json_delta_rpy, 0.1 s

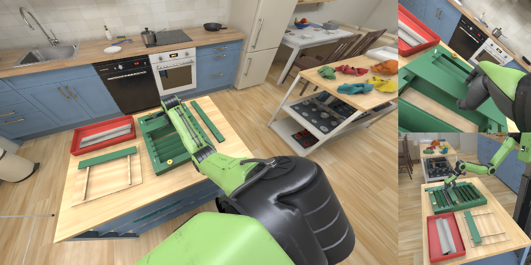R 664 -204 94, -1 -1 -100, 99 -12 -1, 26, tips 15 19 124, 15 74 125, 7 45 63, -10 43 56. Base. Head -35 52. Camera 112 -43 675, 51 -35 -79, -57 -82 0

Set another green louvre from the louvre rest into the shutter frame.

{"arm": {"position": {"x": -0.9, "y": -2.2, "z": -10.6}, "rotation": {"roll": 0.0, "pitch": 0.3, "yaw": -0.2}, "grip": 0.11}}
